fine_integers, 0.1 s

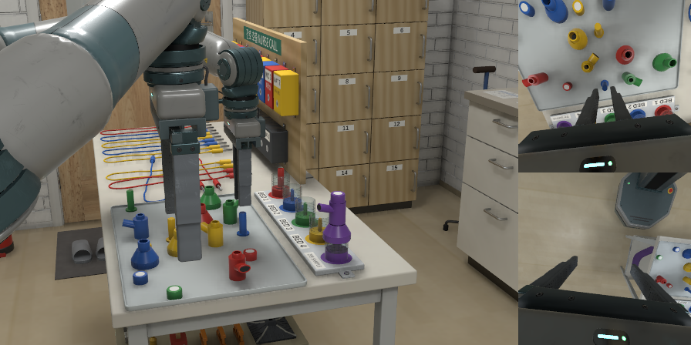R 445 -348 251, 0 0 -100, 0 100 0, 128. L 619 161 86, 0 0 -100, 0 100 0, 28. Base. Camera 379 -1045 540, 21 93 -31, 97 -23 -1
44543,-34829,25074,-12,-31393,-5,12800,61860,16124,8586,-23,31416,53,2848,0,0,0

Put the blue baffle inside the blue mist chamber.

44538,-34848,25069,-12,-31380,-8,12800,61837,16178,8390,-26,31415,50,2848,12,-6,-5
